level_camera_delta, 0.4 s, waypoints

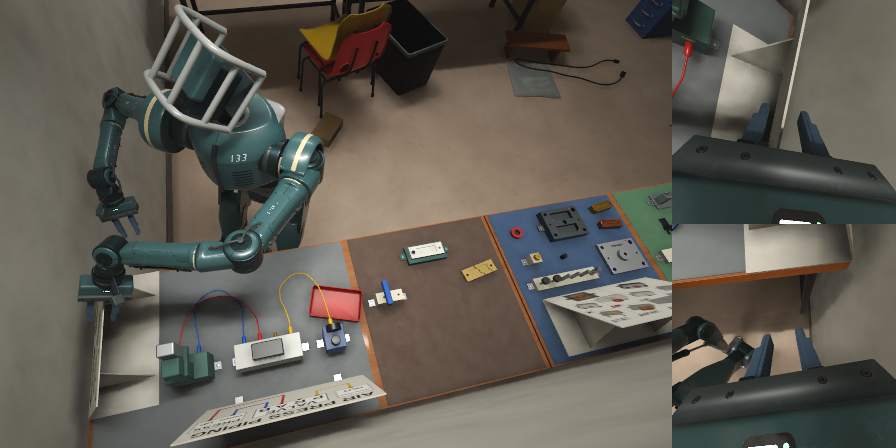R -639 1161 543, 17 86 -48, -94 -1 -35, 32. L -548 971 218, -34 77 -54, -84 -50 -18, 40. Base. Camera 1223, 5 89 46, 100 -5 0

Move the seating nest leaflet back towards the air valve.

R500500500 L500500500500500500460 B500500500
